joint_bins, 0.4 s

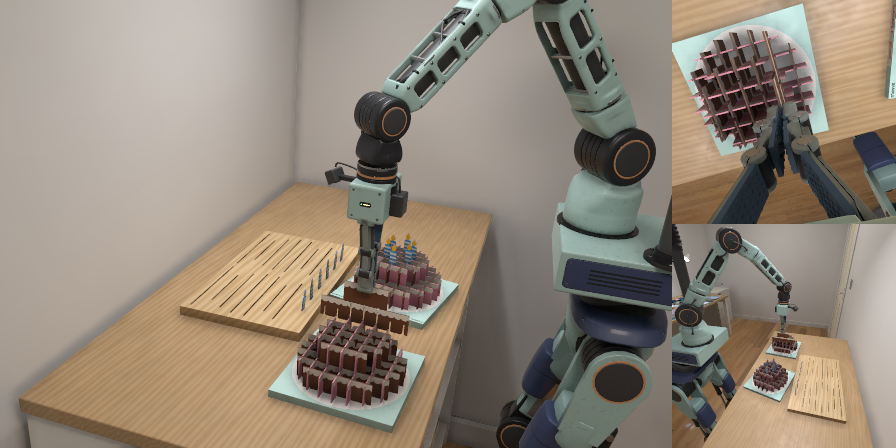R joints -30 30 12 104 -9 47 51, 410 303 168, 1 -1 -100, -8 -100 1, 1. Torso joints 433. Base. Camera 212 1281 669, 24 -90 -37, -96 -28 6

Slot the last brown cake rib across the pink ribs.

127 131 127 129 127 124 129 0 128 128 128 128
